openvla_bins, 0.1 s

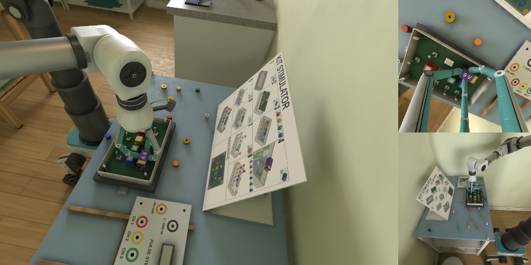R -155 60 578, -8 62 78, -16 76 -63, 22, tips 0 -13 199, 16 9 200, -18 10 200. Base. Camera 557, 8 -62 -78

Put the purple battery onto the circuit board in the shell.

129 129 129 129 128 128 10 128 128 128 128 128 128 129 129 128 128 128 128
